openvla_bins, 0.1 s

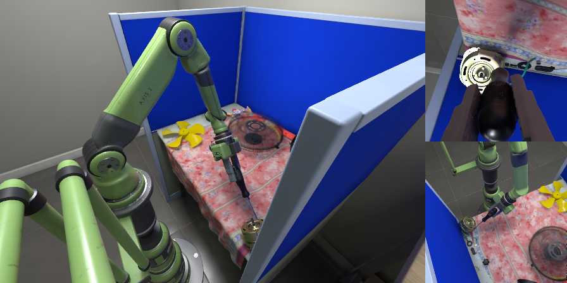R 85 133 624, 31 95 4, 62 -23 75, 31. Camera 645, 0 -76 -65

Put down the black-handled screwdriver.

126 122 128 128 128 128 54
